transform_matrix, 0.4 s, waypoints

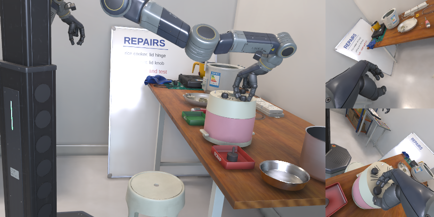R 408 -573 208, 0 0 -100, 33 94 0, 32, tips 15 24 124, 24 70 125, 6 71 125, -10 40 66, -21 39 59. L 386 310 314, 0 0 -100, -100 9 0, 23, tips 15 -28 124, 24 -66 126, 7 -66 125, -10 -40 66, -22 -39 60. Base. Camera -731 -883 460, 83 48 -28, 52 -85 9
right matrix: -0.944 0.331 -0.002 0.408 0.331 0.944 -0.001 -0.573 0.002 -0.002 -1.000 0.208; gripper: 0.032; thumb: 0.015 0.024 0.124; index: 0.024 0.070 0.125; middle: 0.006 0.071 0.125; ring: -0.010 0.040 0.066; little: -0.021 0.039 0.059
left matrix: -0.089 -0.996 0.000 0.386 -0.996 0.089 -0.001 0.310 0.001 0.000 -1.000 0.314; gripper: 0.023; thumb: 0.015 -0.028 0.124; index: 0.024 -0.066 0.126; middle: 0.007 -0.066 0.125; ring: -0.010 -0.040 0.066; little: -0.022 -0.039 0.060
base: 0.000 0.000 0.000

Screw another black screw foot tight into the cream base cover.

right matrix: -0.942 0.335 -0.004 0.407 0.335 0.942 -0.002 -0.574 0.003 -0.004 -1.000 0.208; gripper: 0.023; thumb: 0.015 0.029 0.124; index: 0.024 0.066 0.125; middle: 0.006 0.066 0.125
left little: -0.021 -0.039 0.060
